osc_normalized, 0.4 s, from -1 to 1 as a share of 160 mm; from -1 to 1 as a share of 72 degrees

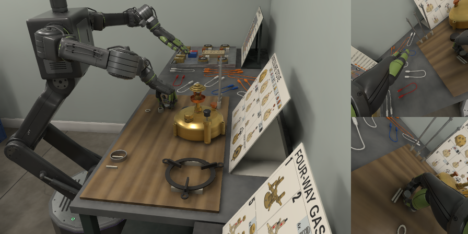R 432 -82 25, 0 0 -100, 100 -4 0, 17, tips 15 31 124, 24 64 125, 6 61 125, -10 40 64, -21 39 58. L 440 141 185, -4 1 -100, -98 20 4, 30, tips 55 -104 74, 27 -144 97, 5 -153 102, -18 -145 97, -40 -123 85. Base. Camera 492 -1297 601, -2 89 -46, 100 -1 -5

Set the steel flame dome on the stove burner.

[-0.003, 0.002, 0.018, 0.000, 0.000, 0.000, 0.97, -0.002, 0.011, -0.003, 0.000, -0.009, 0.004, 0.000, -0.011, -0.005, 0.001, 0.000, -0.023, 0.000, 0.007, -0.011, 0.000, 0.000, 0.000, 0.000, 0.000, 0.000, 0.38, 0.000, 0.000, 0.000, 0.000, 0.000, 0.000, 0.000, 0.000, 0.000, 0.000, 0.000, 0.000, 0.000, 0.000, 0.000, 0.000, 0.000, 0.000]
